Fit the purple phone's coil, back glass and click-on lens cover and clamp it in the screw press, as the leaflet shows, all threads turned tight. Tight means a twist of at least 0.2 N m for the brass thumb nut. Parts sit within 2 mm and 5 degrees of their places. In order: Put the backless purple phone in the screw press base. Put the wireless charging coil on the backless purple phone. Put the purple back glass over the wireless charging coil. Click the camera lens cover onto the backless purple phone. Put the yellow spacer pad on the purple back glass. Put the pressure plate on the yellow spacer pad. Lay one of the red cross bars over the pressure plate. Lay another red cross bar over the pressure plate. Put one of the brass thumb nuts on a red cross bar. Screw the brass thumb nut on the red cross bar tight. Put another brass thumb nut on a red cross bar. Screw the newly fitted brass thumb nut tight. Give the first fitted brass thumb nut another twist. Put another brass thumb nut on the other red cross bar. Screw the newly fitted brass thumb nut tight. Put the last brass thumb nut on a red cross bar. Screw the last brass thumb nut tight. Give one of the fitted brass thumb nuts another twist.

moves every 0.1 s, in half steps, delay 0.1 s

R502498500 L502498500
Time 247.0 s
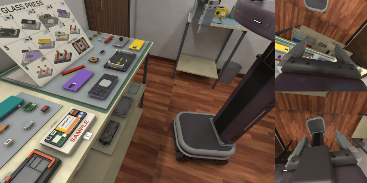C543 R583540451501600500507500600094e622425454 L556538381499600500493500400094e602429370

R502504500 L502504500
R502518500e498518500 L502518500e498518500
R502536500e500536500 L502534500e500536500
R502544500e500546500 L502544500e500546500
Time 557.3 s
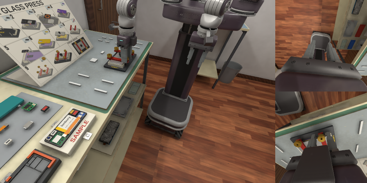C543 R492590406501600500469500405037e514474437 L568579383499600500410499544040e595461408

R502498501499396502485
R502498501500478500500
R502498501500568500500
R502498501500614500500
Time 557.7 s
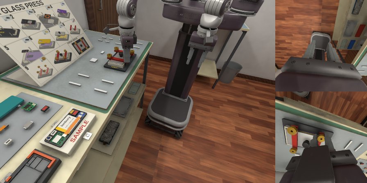C543 R492590406501600500509500400025e514474437 L568579383499600500410499544040e595461408

R501498503500622500496
R501498503500622500500
R501498503498620499500
R501498503498620499500
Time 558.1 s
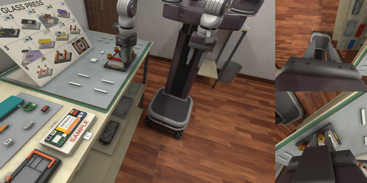C543 R492590406500600500421500438025e514474437 L568579383499600501410499544040e595461408

R501498503499622497500
R503498503501622498500
R503498503500622500500
R503498503498622499500
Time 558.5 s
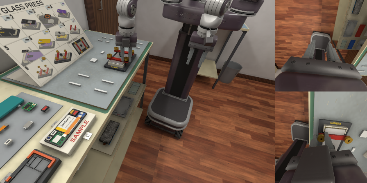C543 R492590406500600500403500524025e514474437 L568579383499600501410499544040e595461408

R503498503499620497500
R503498503499620497500
R503498503499622497500
R504498501499620497500
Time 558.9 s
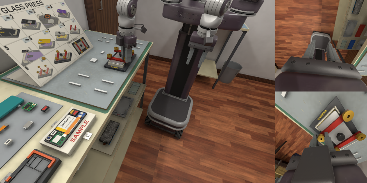C543 R491590406500600500458500591025e514474437 L568579383499600501410499544040e595461408

R504498501499622497500
R504498501498622499500
R504498501498622499500
R504498501498620499500
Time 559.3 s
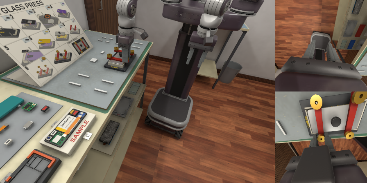C543 R491590406500600500544500590025e514474437 L568579383500600500410499544040e595461408

R504496501498622499500
R504496501498622499500
R504496501498622499500
R504496501500620500500
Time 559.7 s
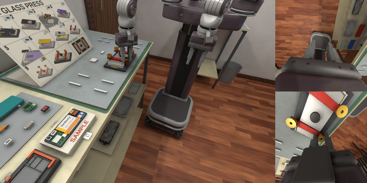C543 R492590406500600500598500521025e514474437 L567579383500600500410499544040e595461408

R502496501500614500500
R502496501498570499500
R502496501498526499500
hold
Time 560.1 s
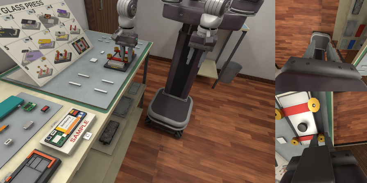C543 R492590406500600500595500468025e514474437 L568579383499600500410499544040e595461408

hold
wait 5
R502496501500450500511
R502496501502400501500
R502496501502380501500
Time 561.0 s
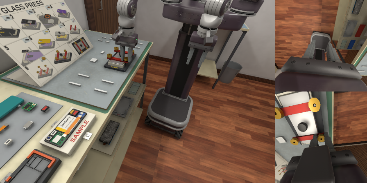C543 R492590406500600500600500491036e514474437 L568579383499600500410499544040e595461408

R502498501500378500500
R501498503500380500500
R503498503500380500500
R504498501501378503500
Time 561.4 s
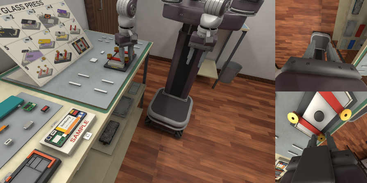C543 R491590406500600500569500572036e514473437 L568579383499600500410499544040e595461408

R502498501501378503500
R502498501500378500500
R502498501500378500500
R502498501502380501500
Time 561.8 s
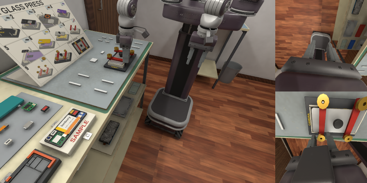C543 R492590406500600500486500599036e514473437 L568579383499600500410499544040e595461408

R502498501501380503500
R502498501500378500500
R501498503500378500500
R501498503501380503500
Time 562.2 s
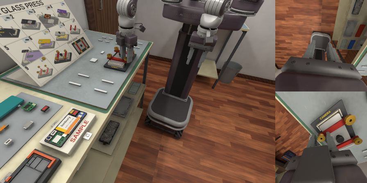C543 R492590406500600500420500560036e514474437 L568579383499600500410499544040e595461408

R503498503501380503500
R504498501502378501500
R502498501500378500500
R502498501499378502500
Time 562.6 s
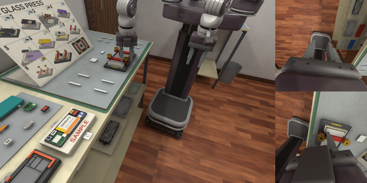C543 R492590406500600500406500465036e514474437 L568579383499600500410499544040e595461408

R502498501499380502500
R502498501501380503500
R502498501501380503500
R501498503502378501500
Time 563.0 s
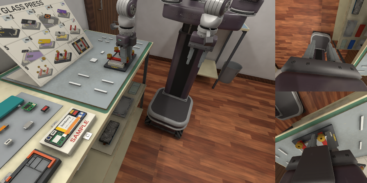C543 R492590406500600500469500405036e514474437 L568579383499600500410499544040e595461408

R501498503500394500485
R502498501500478500500
R504498501500570500500
R504498501498614499500
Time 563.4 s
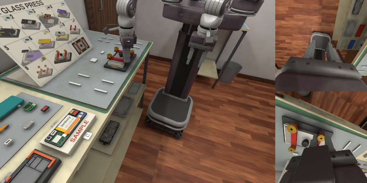C543 R492590406500600500510500400025e514474437 L568579383499600500410499544040e595461408

R504498501498622499500
R502496501498622499500
R502496501498620499500
R502496501498620499500
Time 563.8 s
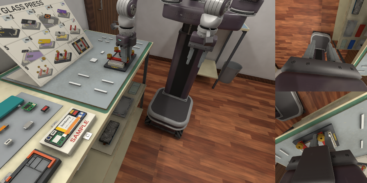C543 R492590406500600500428500430025e514474437 L568579383500600501410499544040e595461408

R502496501498620499500
R502496501499622497500
R502496501499622497500
R502496501500622500500
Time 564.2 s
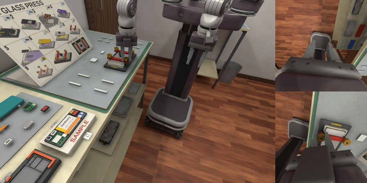C543 R492590406500600500401500512025e514474437 L568579383499600500410499544040e595461408

R502496501500620500500
R502496501498620499500
R502496501498622499500
R502496501498622499500
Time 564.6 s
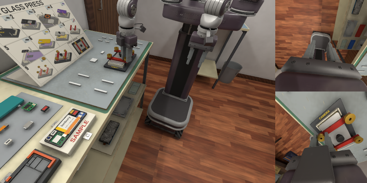C543 R492590406500600500439500579025e514474437 L568579383499600500410499544040e595461408

R502496501498622499500
R502496501498620499500
R502496501498620499500
R501496503498622499500
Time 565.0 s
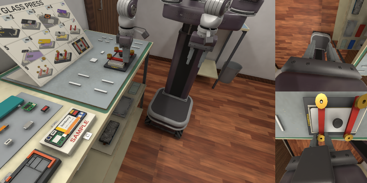C543 R492590406500600501534499594025e514474437 L568579383499600500410499544040e595461408

R501496503498622499500
R501496503498620499500
R501496503498620499500
R501496503500620500500
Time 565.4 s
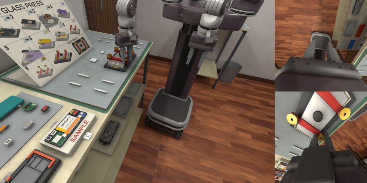C543 R492590406500600500595500532025e514474437 L568579383499600501410499544040e595461408

R501496503500612500500
R501496503500572500500
R501496503500528500500
hold
